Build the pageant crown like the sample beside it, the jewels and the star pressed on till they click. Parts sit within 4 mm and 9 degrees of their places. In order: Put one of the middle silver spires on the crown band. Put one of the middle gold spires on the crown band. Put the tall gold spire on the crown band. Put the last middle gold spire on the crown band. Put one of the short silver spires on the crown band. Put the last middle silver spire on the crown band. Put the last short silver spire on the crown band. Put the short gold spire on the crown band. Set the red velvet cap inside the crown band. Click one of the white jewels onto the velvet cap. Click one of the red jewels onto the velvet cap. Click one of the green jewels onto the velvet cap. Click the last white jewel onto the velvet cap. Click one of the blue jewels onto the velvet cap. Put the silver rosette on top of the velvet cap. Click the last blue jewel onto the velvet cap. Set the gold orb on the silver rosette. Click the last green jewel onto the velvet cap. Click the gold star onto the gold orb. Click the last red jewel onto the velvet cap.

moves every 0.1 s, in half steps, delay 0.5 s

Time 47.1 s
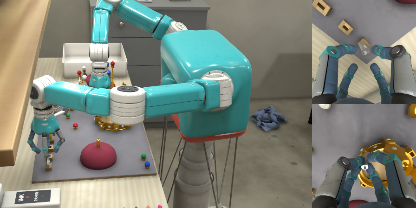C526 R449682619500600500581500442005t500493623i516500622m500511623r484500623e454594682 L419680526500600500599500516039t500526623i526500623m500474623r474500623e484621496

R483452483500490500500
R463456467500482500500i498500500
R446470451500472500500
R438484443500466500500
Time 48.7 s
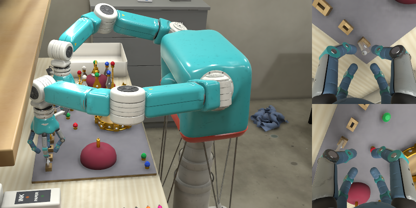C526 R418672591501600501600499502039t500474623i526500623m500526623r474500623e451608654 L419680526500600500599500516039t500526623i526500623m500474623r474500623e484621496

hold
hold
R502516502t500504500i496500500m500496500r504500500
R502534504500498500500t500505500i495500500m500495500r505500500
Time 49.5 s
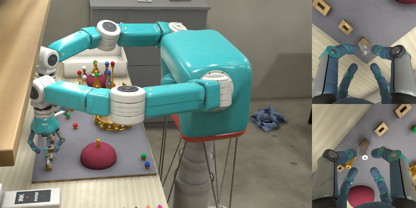C526 R408675583500600500599500516039t500474623i526500623m500526623r474500623e456619637 L419680526500600500599500516039t500526623i526500623m500474623r474500623e484621496

Rt500505500i495500500m500495500r506500500
Rt500505500i497500500m500495500r506500500
Rt500505500i500500499m500495500r501500499
Rt500505500m500495500r500500499
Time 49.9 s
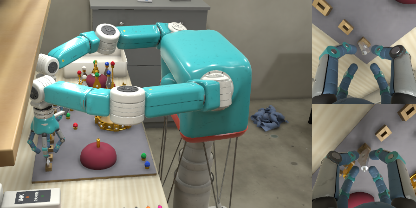C526 R408683584500600501599499517028t500480623i521500623m500521623r479500623e455622637 L419681526500600500599500516039t500526623i526500623m500474623r474500623e484621496

Rt500505500i499500499m500494500
Rt500505500m500494500
Rt500505500i499500500m500494500
Rt500505500m500494500
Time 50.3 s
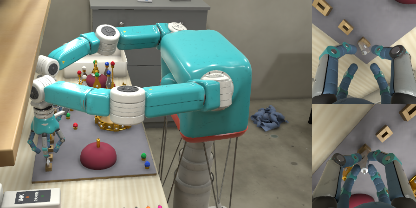C526 R408683584500600501599500517016t500486623i518500624m500515623r483500624e455623637 L419680526500600500599500516039t500526623i526500623m500474623r474500623e484621496

Rt500504497i493500497m500493496r508500497
Rt500508494i487500494m500487491r514500494
Rt500511492i483500492m500482487r518500491
R502494500i485500493r516500492
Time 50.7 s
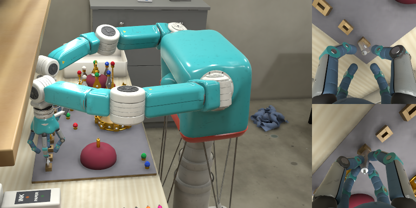C526 R408683584500600501599500517004t500492623i518500623m500509624r482500624e455623637 L419680526500600500599500516039t500526623i526500623m500474623r474500623e484621496

R502480500
R506464500
R524462506500498502500
R547468512500494500500
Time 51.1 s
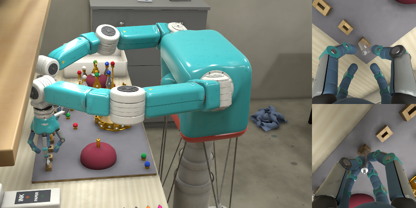C526 R408683584500600501599500516001t500493623i516500623m500508624r484500623e455623637 L419680526500600500599500516039t500526623i526500623m500474623r474500623e484621496

R571472520500484500500
R588478527500476500500
R596480534498472498500e492448568
R595482538500470498500
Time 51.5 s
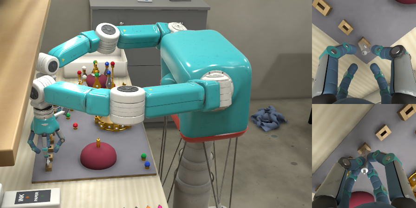C526 R408680583500600500599500516000t500494623i516500622m500507623r485500623e455620638 L419681526500600500599500516039t500526623i526500623m500474623r474500623e484621496

R595484542500468498500
R593484546500466498500
R590484554500466500500
R588484555500466500500
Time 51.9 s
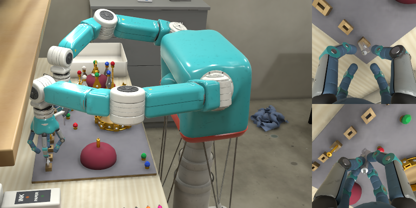C526 R422674587499600501596501527000t500494623i516500622m500507623r485500623e452609652 L419680526500600500599500516039t500526623i526500623m500474623r474500623e484621496

R583488559500466498500
R579490563500468498500
R575494566500470498500
R569498566502472498500
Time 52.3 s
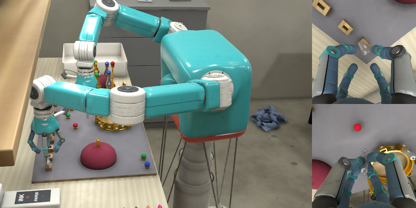C526 R442672596500600500587500549000t500494623i516500622m500507623r485500623e452600665 L419680526500600500599500516039t500526623i526500623m500474623r474500623e484621496

R557506559502478500500
R544512548500484500500e508496531
R529518533500490498500
R517516517
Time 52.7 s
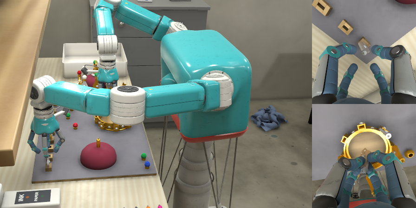C526 R462669610499600500570501571000t500494623i516500622m500507623r485500623e454595680 L419680526500600500599500516039t500526623i526500623m500474623r474500623e484621496

R507510507
hold
hold
hold
